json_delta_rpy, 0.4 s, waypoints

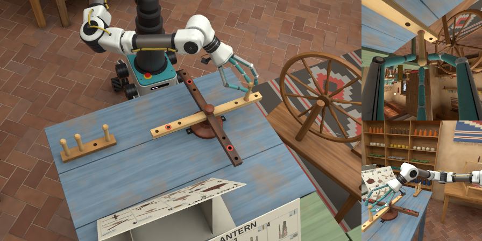R 711 139 173, 50 57 -65, -40 82 41, 33, tips 0 -23 199, 20 12 199, -20 11 199. Base. Camera 1384 -469 1187, -50 25 -83, 38 92 5

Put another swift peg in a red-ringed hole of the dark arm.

{"arm": {"position": {"x": -40.4, "y": -88.1, "z": 35.7}, "rotation": {"roll": -0.2, "pitch": 0.0, "yaw": -4.3}, "thumb": {"thumb_x": 0.0, "thumb_y": -0.1, "thumb_z": 0.0}, "index": {"index_x": 0.1, "index_y": -0.6, "index_z": 0.0}, "middle": {"middle_x": -0.3, "middle_y": 0.9, "middle_z": 0.0}}, "base": {"forward": 0.0, "left": 0.1, "turn_left": 0.0}}
